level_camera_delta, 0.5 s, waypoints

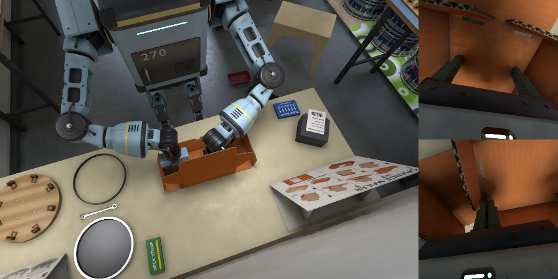R -136 994 296, 8 96 -28, 96 0 29, 3. L 13 1018 357, 0 100 0, 29 0 -96, 99. Base. Camera 1873, -1 91 41, 100 1 0

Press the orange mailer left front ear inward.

R499508502502499501501 L502472502498500500501 B500500500
